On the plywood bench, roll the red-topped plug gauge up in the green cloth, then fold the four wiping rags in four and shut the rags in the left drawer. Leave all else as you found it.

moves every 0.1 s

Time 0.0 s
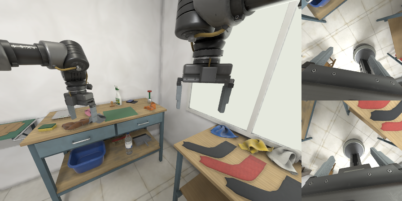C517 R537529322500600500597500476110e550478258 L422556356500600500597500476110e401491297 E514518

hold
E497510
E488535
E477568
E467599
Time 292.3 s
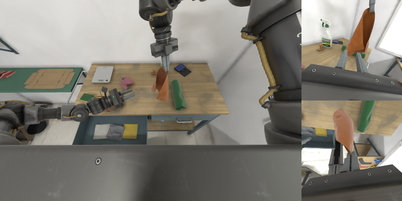C559 R520588349518594470593494537002e544503321 L473625342587507548548500412026e363587287 E500559

R498500494500519504500e529501507
R498499494500517503500e526499504
R498500495499514503500e522500503
R498500496499512502500e519503504
R499500497500508502500
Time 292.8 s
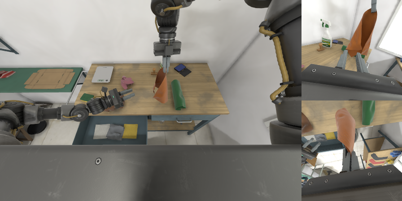C559 R519588347504594466600499510002e556504323 L473624342587507548548500412026e363587287 E500559

R499500498500505501500
hold
R500499500500501500500
hold
hold
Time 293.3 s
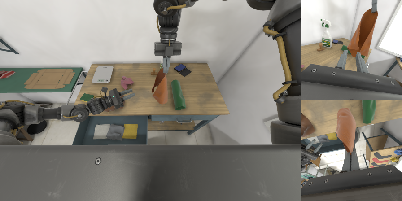C559 R518588346502594466600500505002e559504324 L473625342587507548548500412026e363587287 E500559

R500500500
hold
hold
hold
hold
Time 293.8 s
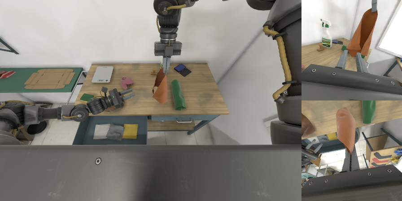C559 R518588346502594466600500505002e559504324 L473625342587507548548500412026e363587287 E500559

hold
hold
hold
hold
hold
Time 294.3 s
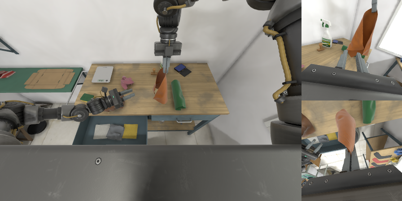C559 R518588346502594466600500505002e559504324 L473625342587507548548500412026e363587287 E500559

hold
hold
hold
hold
hold
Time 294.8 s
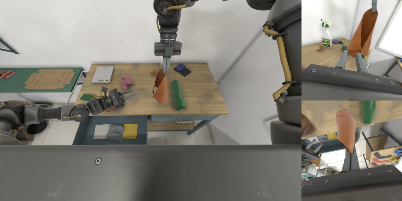C559 R518588346502594466600500505002e559504324 L473625342587507548548500412026e363587287 E500559

hold
hold
hold
hold
hold
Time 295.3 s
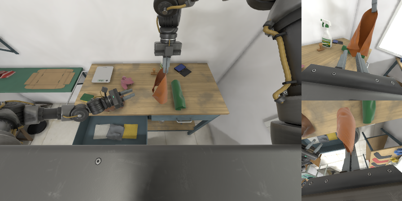C559 R518588346502594466600500505002e559504324 L473625342587507548548500412026e363587287 E500559

hold
hold
hold
hold
hold
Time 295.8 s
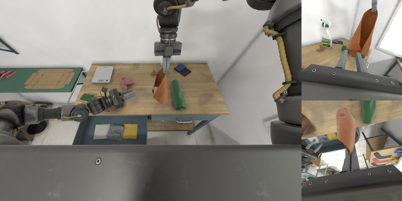C559 R518588346502594466600500505002e559504324 L473625342587507548548500412026e363587287 E500559

hold
hold
hold
hold
hold
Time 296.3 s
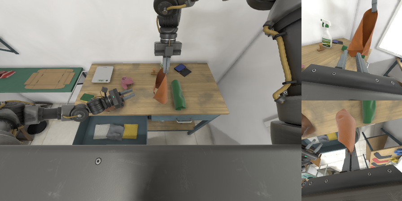C559 R518588346502594466600500505002e559504324 L473625342587507548548500412026e363587287 E500559

hold
hold
hold
hold
hold
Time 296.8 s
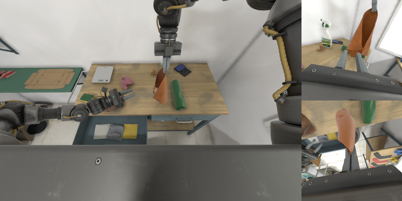C559 R518588346502594466600500505002e559504324 L473625342587507548548500412026e363587287 E500559

hold
hold
hold
hold
hold
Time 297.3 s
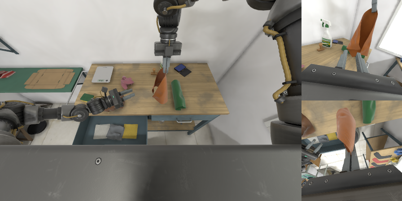C559 R518588346502594466600500505002e559504324 L473625342587507548548500412026e363587287 E500559

hold
hold
hold
L501501501500502500500
L501502502500505500500
L502504504500509499500
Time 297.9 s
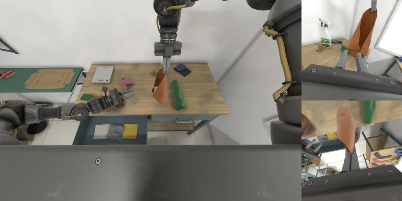C559 R518588346502594466600500505002e559504324 L473625342588507547547500412026e364587287 E500559

L504505506500512499500
L507507508500515499500
L508509508500518499500
L509510508500520498500
L510510507500520498500
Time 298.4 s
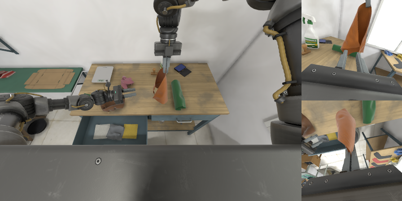C559 R518588346502594466600500505002e559504324 L476629346598505520520499402026e370586296 E500559

L512509506501520499500
L513509505500520499500
L515510504500520499500
L518511502500519499500
L520509499500518499500
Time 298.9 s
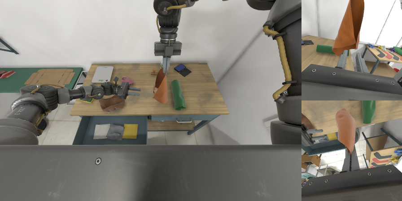C559 R518588346502594466600500505002e559504324 L483634348599502486486499401026e386589309 E500559

L521508497500517499500
L523508495500514499500
L524507493500512499500
L525506492500509499500
L524504492500506500500
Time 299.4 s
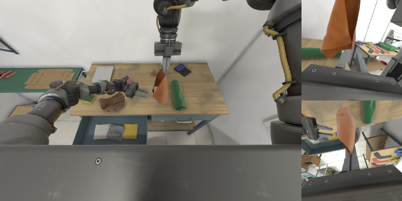C559 R518588346502594466600500505002e559504324 L494638346593500463463500407026e405593317 E500559

L521502493
L517500494
L515500494
L514500493
L513500494
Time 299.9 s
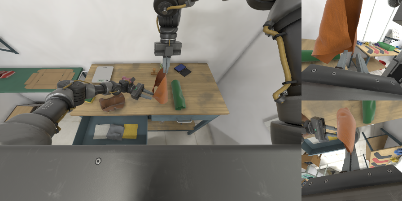C559 R518588346502594466600500505002e559504324 L503638343592500461461500408026e410593318 E500559

L511500495
L507500496
L504500497
hold
hold
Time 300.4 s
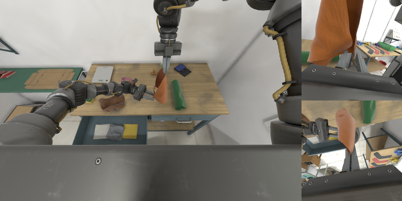C559 R518588346502594466600500505002e559504324 L507638341592500461461500408026e411594318 E500559

hold
hold
hold
hold
hold
L501501497
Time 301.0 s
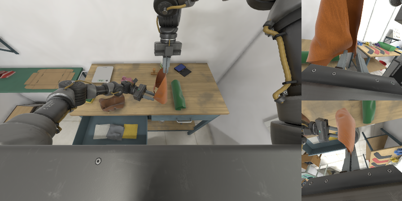C559 R518588346502594466600500505002e559504324 L507638341592500461461500408026e411594318 E500559

L503502494
L506502492
L507501493
L505501495
hold
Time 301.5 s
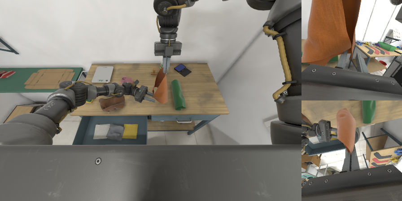C559 R518588346502594466600500505002e559504324 L509639338592500461461500408026e411594318 E500559

hold
L500499500500500500473
hold
hold
hold
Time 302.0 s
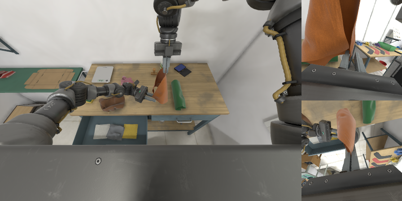C559 R518588346502594466600500505002e559504324 L509639338592500461461500408017e411594318 E500559

hold
hold
hold
hold
hold
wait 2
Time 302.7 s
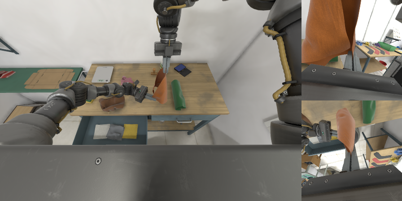C559 R518588346502594466600500505002e559504324 L509639338592500461461500408002e411594318 E500559

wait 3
L500500500
L499500500501500500500
R501500500500500501500 L496499500502499501500
R501499500500500503500 L493497501503498503500
R501498501501501504500 L488494501504496506500e479478505
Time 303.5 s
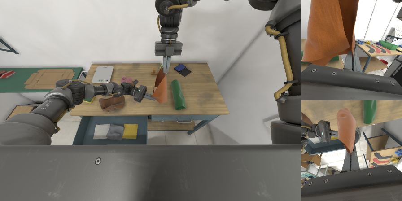C559 R518588346500594466600502505002e560504324 L508639338593503462462501407002e409593318 E500559

R502498501501501506500 L484492502506494508500e473470506
R502498502501501507500 L478489503508492510500
R502498502501500508500 L476488504509492511500
R501498502501500509500 L475488504510492511500
R501499502501501509500 L476488504510492512500
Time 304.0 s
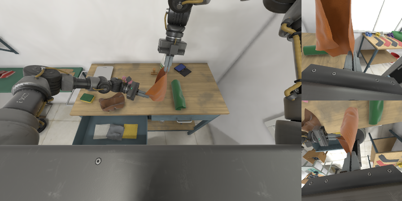C559 R519587348487594468599515504002e571506324 L496633340594525478475510404002e393575319 E500559

R501499503502501509500 L476488504510491512500
R500500502502501509500 L477487504510491512500
R499500502502500510500 L477487503510491512500
R498501501501500509500 L477487504510491512500
R498503502501501509500 L477487505509491512500
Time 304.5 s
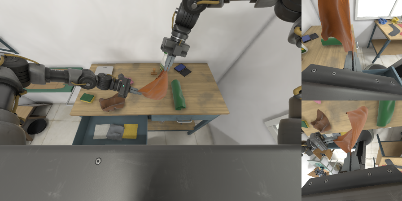C559 R519587349473592470595530504002e583510325 L484627342589546499487522403002e379558315 E500559

R498505502501501509500 L478487505509491512500e479478486
R498507502501501509500 L479487505509491512500
R498508502501500509500 L479486505510491512500
R498509502502501509500 L480486505510492512500
R497509501502501509500 L481486505510492512500
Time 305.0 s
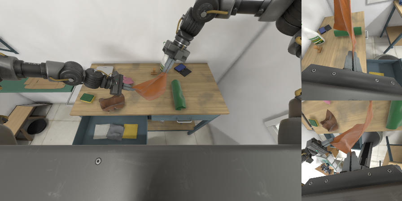C559 R518591350460587473590543504002e593518325 L475620344577560519495535407002e371547309 E500559

R497509501501501509500 L482487505509491512500
R497510501501500509500 L482487505509491512500
R496511502502500509500 L483487505510491512500
R495512501502501509500 L483487506510491512500
R494512501501501509500e512517499 L484488505510491512500
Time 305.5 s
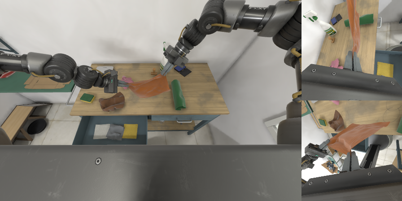C559 R515597350445580476582557504002e601527325 L465613347557570542501551414002e369537306 E500559

R493513501501501509500 L484488505510491512500e506484503
R492514501501501509500 L485488505510490512500e511484507
R491515501501501509500 L486488506509491512500e516481510
R491514501502500508500 L489489506508492511500e520477512
R493512501502500506500 L491491504507493509500e522477512
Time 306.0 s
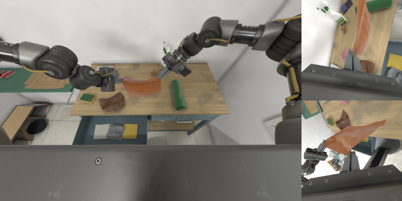C559 R511604351434572478573568505002e605537325 L458607350536571560501564423002e375528309 E500559

R495508501501500504500 L494494502505495506500e519481510
R497505500500500503500 L496495502504497504500
R498502500
hold
hold
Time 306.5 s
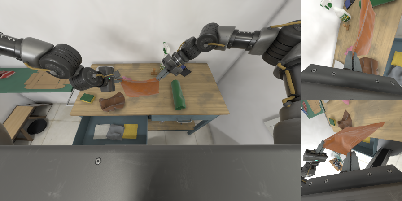C559 R509606351431569478570571505002e605541325 L457606351530570565501568426002e381523313 E500559

hold
hold
hold
hold
hold
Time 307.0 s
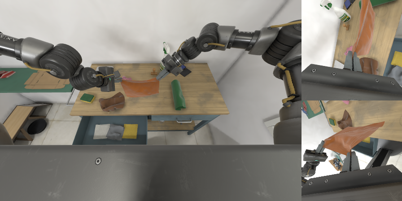C559 R509606351431569478570571505002e605541325 L457606351530570565501568426002e381523313 E500559

hold
hold
hold
hold
R500503497 L499501497499500500500
R500507494 L499504494498500500500
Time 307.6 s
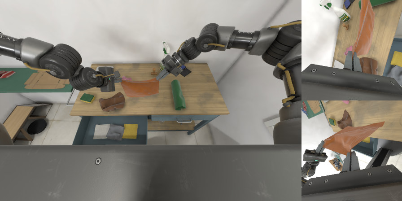C559 R509607351432569478570571505002e605541325 L457606350530571564501567426002e381523312 E500559

R500514489 L499507489496500500500
R499519485 L499511485495500500500
R499525481 L498514482494500500500
R500529481 L498518481493500500500
R500530484 L498520483494500500500
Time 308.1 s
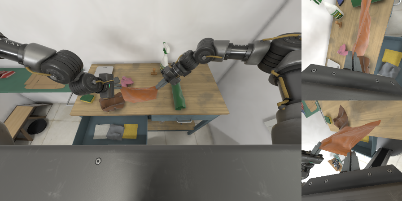C559 R509618343431569478570571505002e608549325 L456613342530576557501559420002e381525313 E500559

R500529488 L498521488e493528502
R501527493 L498522493499500500500
R502525496 L498522496
R502522499e496509502 L498522499
R503521501 L499521501
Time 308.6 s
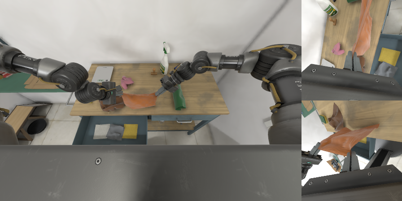C559 R509630340431569478570571504002e607557324 L456624339530578555501558418002e379538314 E500559

R503518506501500499500 L499517507
R502516512501501499500 L499514512501500500500
R502514516501501499500 L498512516502500500500
R502513518 L498512517
R502514518501501499500 L498512518502500500500
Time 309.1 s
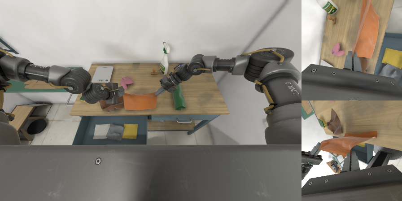C559 R509637346431569479570571504002e604560325 L456631346530577556501559419002e376548313 E500559

R502515518502501499500 L499513519502500500500
R502516519 L499515519502500500500
R502516520502501500500 L499515520502500499500e498513498
R501516520 L498514520502500499500e499512498
R501516520501501500500 L498514520502500500500
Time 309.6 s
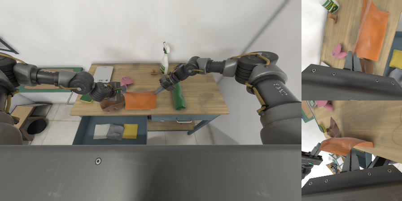C559 R508645355430569482570571505002e598565327 L456639355531575558501561421002e376555312 E500559

R502516520501501499500 L498514520502499500500
R502516519502502499500 L499515520502499500500
R502517519 L499515519502500500500
R502517519501501499500 L499515519502500500500
R501516519501501499500 L498515519
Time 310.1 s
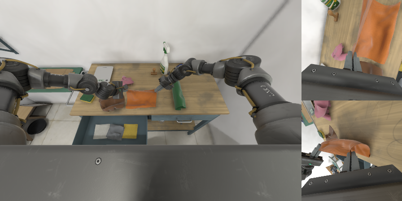C559 R508653365430570484570571504002e590570328 L456647364530574560501563422002e378562313 E500559

R501516519502501499500 L498515519502500500500
R502516519502501499500 L498516519e508508504
R502516519502501499500 L499515519
R502515517 L499513517
R502513515501501499500 L498512514501500500500
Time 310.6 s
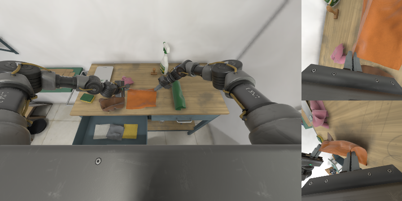C559 R508661373430571487571571505002e579576329 L455655372530573561501564423002e382567315 E500559

R501510511501501498500 L498508511
R501506507 L498505508
R501503504501501499500 L499502504501499500500
hold
L499498501
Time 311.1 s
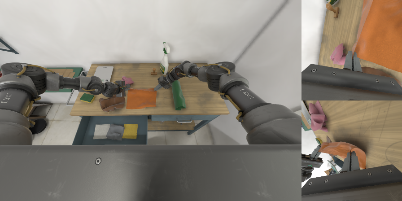C559 R508664376431572488572570505002e575578329 L456658375530573562501564423002e384569316 E500559

L499498501
R502499501
hold
hold
R502499502 L499499502
R502499504501501500500 L499498504501500500500
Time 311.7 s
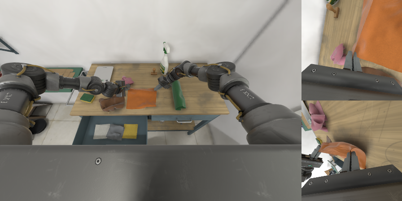C559 R508664376431572489572570505002e575578329 L455657375530573562501564423002e384569316 E500559

R501499507502501500500 L499498507
R501499510503502500500 L499498509501500500500
R501499513503503500500 L499499511502500500500
R501499515503504500500 L500498513
R501499516504504500500 L500498514
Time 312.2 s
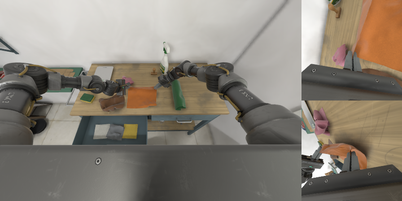C559 R508663380430572493571570505002e573579329 L455657379530572563501566424002e385570316 E500559

R501499516504504500500 L500498514501500500500
R500500513504503500500 L499499512502500500500
R500500511503502500500 L500499509
R500499508502502500500 L499499507
R500499505 L500499504
